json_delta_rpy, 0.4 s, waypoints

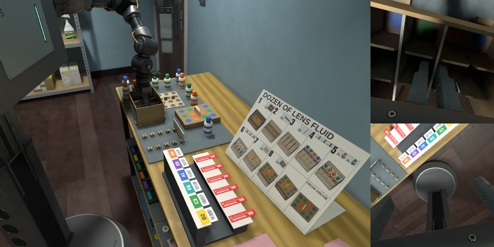R 521 -82 562, 0 0 -100, 0 -100 0, 110. L 312 446 70, 0 0 -100, 46 -89 0, 12. Base. Camera 599 -632 730, -7 81 -58, 100 9 1

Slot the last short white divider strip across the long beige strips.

{"right": {"position": {"x": -0.6, "y": -0.8, "z": 0.6}}, "left": {"position": {"x": 3.1, "y": -2.7, "z": 69.1}, "rotation": {"roll": 0.0, "pitch": -0.3, "yaw": 0.9}}}
